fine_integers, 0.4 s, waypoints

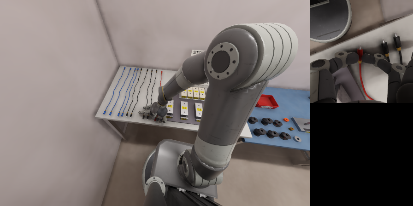R 323 239 827, -16 18 -97, 33 94 12, 5, tips 0 -18 158, 30 121 161, 0 11 159, -30 121 161. Base. Head 13 57. Camera 8 172 1547, 53 12 -84, 22 -98 0
32325,23874,82723,-4789,-29053,-2236,512,0,-1785,15770,3034,12065,16064,0,1057,15891,-3034,12061,16068,0,0,0,2196,9966

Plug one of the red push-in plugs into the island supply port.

32544,23973,84654,-4698,-29077,-2245,0,0,-227,14881,3034,10763,17028,0,-1108,14532,-3034,10757,17032,-1,0,5,2193,9966
